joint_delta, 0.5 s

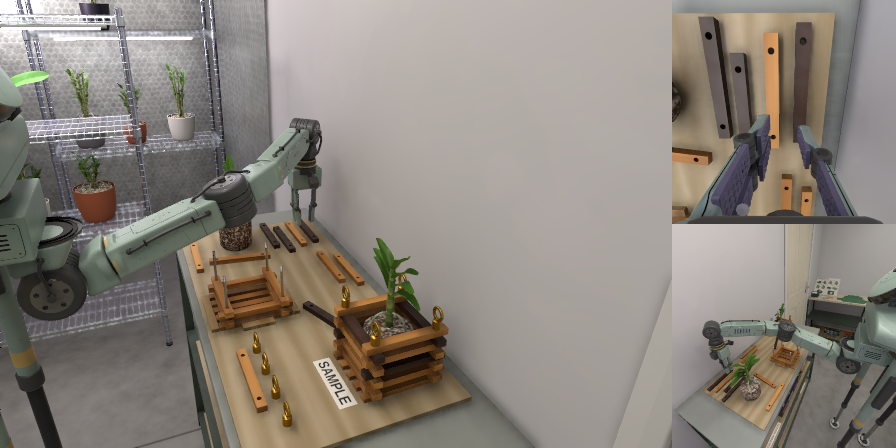R joints 0 107 -91 48 104 -101 -40, 823 282 905, -2 0 -100, 100 0 -2, 30. Torso joints 557. Base. Camera 396 -921 1454, 37 84 -41, 92 -39 2

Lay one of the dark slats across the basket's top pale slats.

R388467473334463514438500 B500500500
